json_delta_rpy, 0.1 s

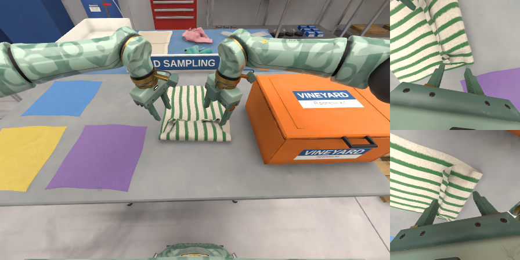R 534 -68 92, -1 15 -99, -84 -54 -8, 82. L 534 110 101, 4 -17 -98, -83 54 -13, 47. Base. Head 0 52. Camera 161 0 470, 62 0 -78, 0 -100 0

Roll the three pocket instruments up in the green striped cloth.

{"right": {"position": {"x": -1.8, "y": 2.8, "z": -1.6}, "rotation": {"roll": 0.6, "pitch": 0.7, "yaw": -3.2}, "grip": 0.78}, "left": {"position": {"x": -1.9, "y": 0.1, "z": 0.7}, "rotation": {"roll": -0.9, "pitch": 0.0, "yaw": 3.2}, "grip": 0.46}}
